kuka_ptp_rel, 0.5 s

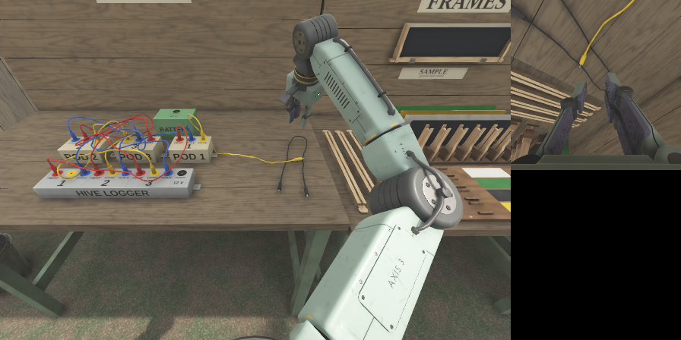R joints 49 95 -60 79 77 -103 74, 855 -130 187, 37 -4 -93, 69 68 25, 26. Torso joints 613. Base. Head 0 40. Camera 241 0 502, 77 0 -64, 0 -100 0

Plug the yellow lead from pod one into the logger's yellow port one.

PTP_REL {A1 -2.31, A2 1.44, A3 -4.56, A4 -5.92, A5 1.38, A6 -0.26, A7 -2.41}
SET_torso({t1 1.1})
SET_base({forward -0.4, left 0.0, turn_left 0.00})
